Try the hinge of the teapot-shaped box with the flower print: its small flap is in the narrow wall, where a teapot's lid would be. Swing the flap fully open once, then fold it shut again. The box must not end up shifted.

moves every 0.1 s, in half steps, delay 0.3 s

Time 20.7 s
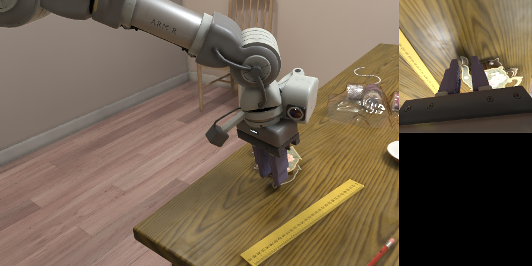C528 R524597382516598513440500580023e435509377

hold
R500498500500500500485
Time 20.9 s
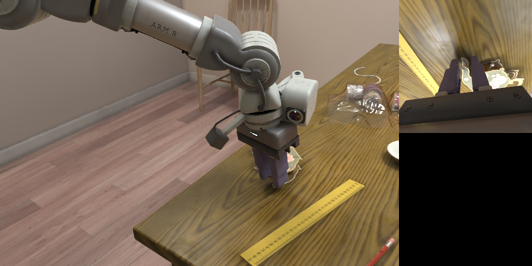C528 R524597382517598513440500580023e435509377

hold
hold
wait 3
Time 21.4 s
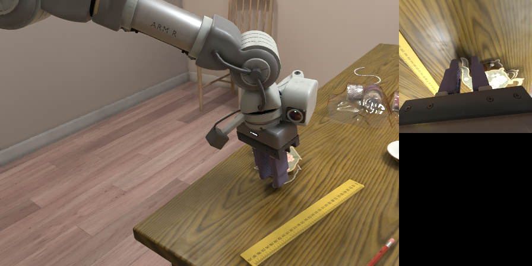C528 R524597382517598513440500580023e435509377

hold
R500500500500500500496
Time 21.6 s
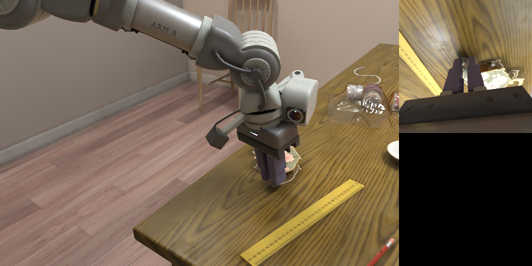C528 R524597382517598513440500580012e435509377

hold
hold
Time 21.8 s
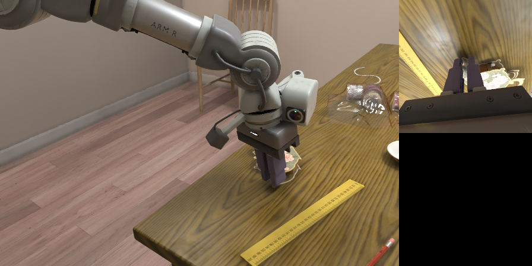C528 R524597382517598513440500580012e435509377

R500498500
R500494500
R500492500500504500500
R498490501500512500500
R501492504500522500500
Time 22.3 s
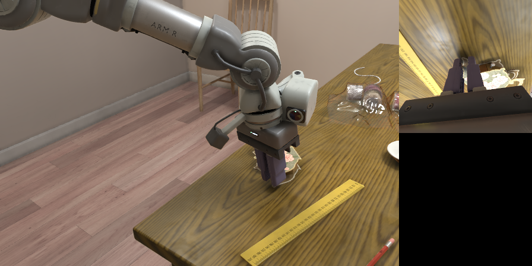C528 R524597382517598513441500580012e435509377

R502494506500534500500
R503498508500542500500
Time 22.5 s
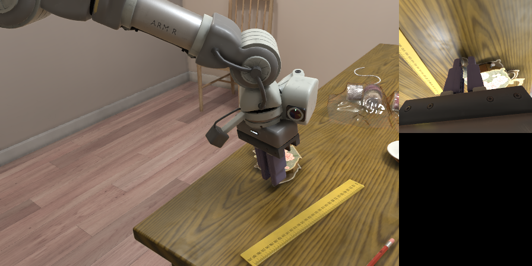C528 R524596382517598512444500583012e435508377

R504500509499544498500
R506500511499544498500
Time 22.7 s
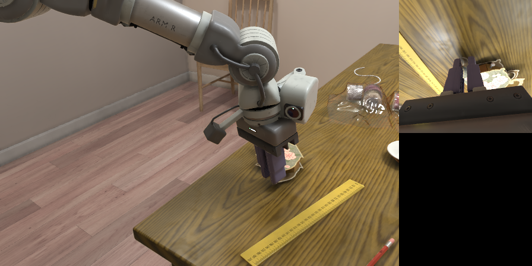C528 R524596383518598510454500589012e435507378

R507502512499544498500
R507502512500540500500
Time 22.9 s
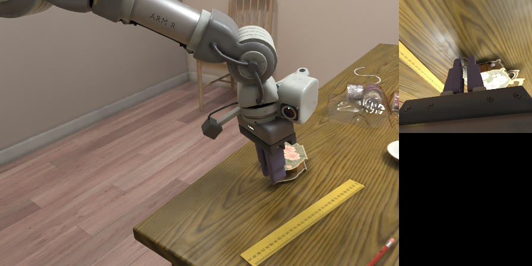C528 R525596384520598507467500594012e435506381

R506502511500530500500
R503502508500518500500
